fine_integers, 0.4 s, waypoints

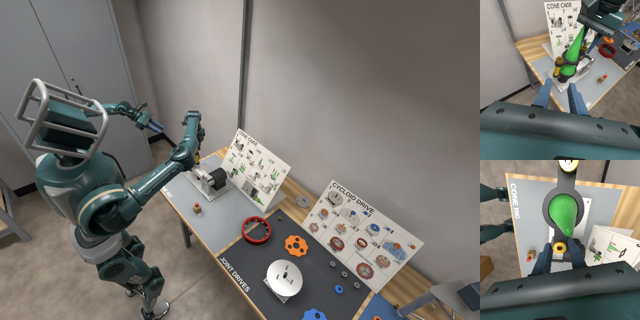R 551 40 243, -2 1 -100, 95 31 -1, 31. L 458 246 302, 57 -58 -58, -72 -70 -1, 32. Base. Camera 34 -837 1088, 52 53 -67, 75 -66 5
55067,3996,24308,-18386,-25240,19,3081,45796,24639,30182,23151,-9803,12057,3162,0,0,0

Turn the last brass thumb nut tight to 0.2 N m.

55098,3956,24321,-12115,-28775,-27,1681,45790,24620,30191,23151,-9805,12058,3162,2,0,1
